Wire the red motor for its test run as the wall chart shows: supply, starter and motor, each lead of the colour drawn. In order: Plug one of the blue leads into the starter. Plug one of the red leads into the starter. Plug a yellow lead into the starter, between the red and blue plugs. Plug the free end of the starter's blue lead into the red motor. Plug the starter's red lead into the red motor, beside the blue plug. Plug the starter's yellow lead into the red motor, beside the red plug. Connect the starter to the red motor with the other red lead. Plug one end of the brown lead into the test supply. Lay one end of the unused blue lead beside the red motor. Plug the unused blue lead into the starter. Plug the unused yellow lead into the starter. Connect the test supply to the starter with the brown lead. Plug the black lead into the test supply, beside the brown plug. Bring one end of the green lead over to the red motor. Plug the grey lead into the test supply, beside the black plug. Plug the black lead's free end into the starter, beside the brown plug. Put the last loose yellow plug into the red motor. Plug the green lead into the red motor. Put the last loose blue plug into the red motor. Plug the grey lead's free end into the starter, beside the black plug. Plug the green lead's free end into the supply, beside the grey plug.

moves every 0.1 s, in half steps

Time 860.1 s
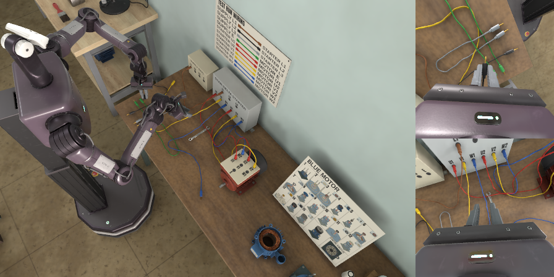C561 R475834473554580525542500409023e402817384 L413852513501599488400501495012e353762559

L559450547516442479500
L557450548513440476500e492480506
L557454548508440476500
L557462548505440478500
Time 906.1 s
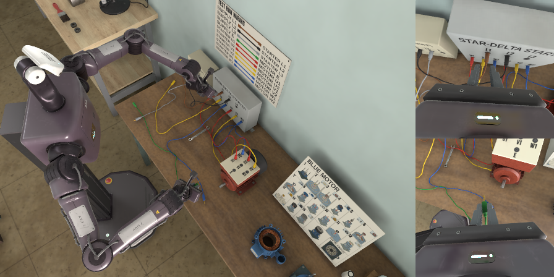C561 R485832375528582549586500449011e408772293 L505835508544581539566500425023e412758520

L416526575505484496500e444506545
L412534570504484498500
L412538566502484499500
L411540564502484499500
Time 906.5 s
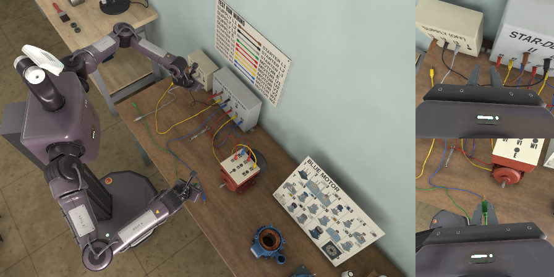C561 R485832375528582549586500449011e408773293 L486842524540579547575500434023e398759531

L412540561502484499500
L415540559502484499500
L423540556504486498500
L430540552504488498500e461498515
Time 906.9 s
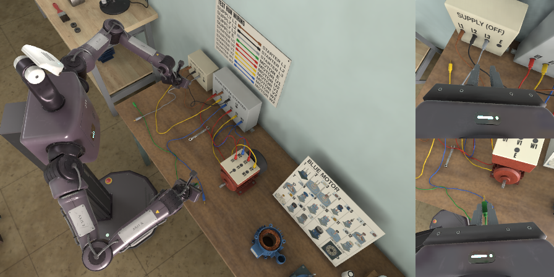C561 R485832375528582549586500449011e409773293 L468851538535577553583501444023e385760537

L438540546502490499500e470496511
L443538543502490499500
L444538541502490499500
L450538538501492497500
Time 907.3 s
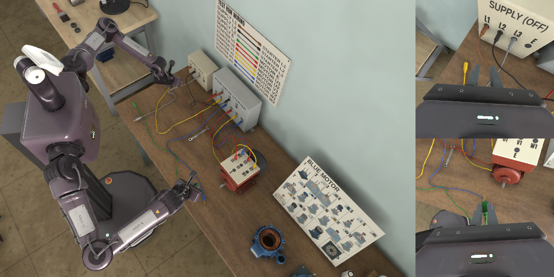C561 R485832375528583549586500449011e409773293 L455860548531576557587501450023e377760539

L457532535501494497500
L462526527502494499500
L473520518502496499500
L484510512502496499500
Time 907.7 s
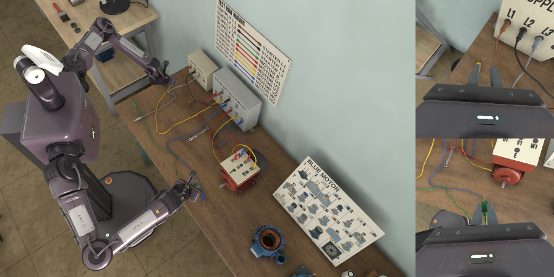C561 R485832375528583549586500449011e409773293 L447867554530575559589500454023e373760540

L489504505
L496500500500500500500
hold
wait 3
R498500496 L498498496
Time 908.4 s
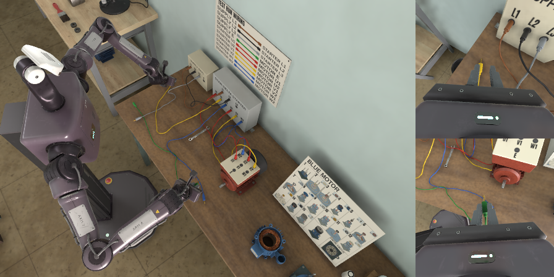C561 R485832375528583549586500449011e409773293 L446867555529575559589500455023e373761540

hold
R498498496 L498498496
L499498498
hold
hold
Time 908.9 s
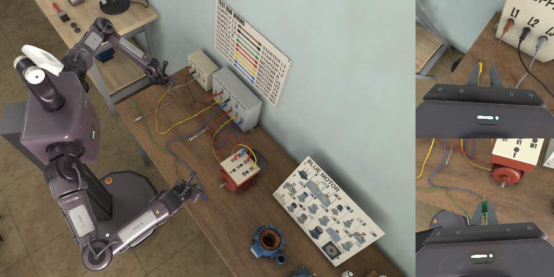C561 R485832375528583549586500449011e409773293 L446867555529575559589500455023e373761540

L495508504
L492518511
L490530516
L491536518
